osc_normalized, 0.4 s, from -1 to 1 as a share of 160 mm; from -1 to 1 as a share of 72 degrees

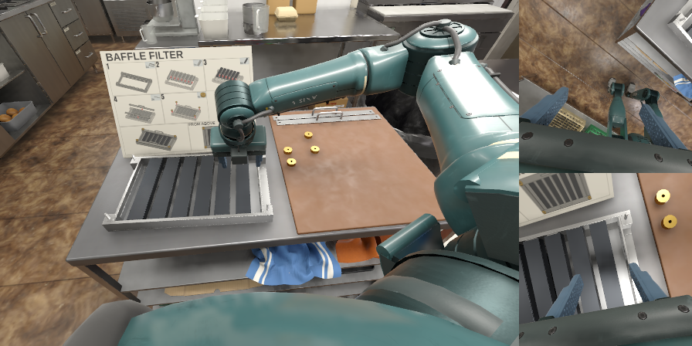R 481 -210 101, 31 -15 -94, -45 -90 0, 72. L 337 277 239, 0 1 -100, 0 -100 -1, 110. Base. Head -30 46. Camera 99 -40 492, 60 -35 -72, -50 -87 0

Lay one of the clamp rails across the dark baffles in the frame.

[-0.001, 0.001, 0.026, 0.004, 0.005, 0.001, -1.00, 0.000, 0.000, 0.000, 0.000, 0.000, 0.000, -1.00, 0.000, 0.000, 0.000, 0.000, 0.000]
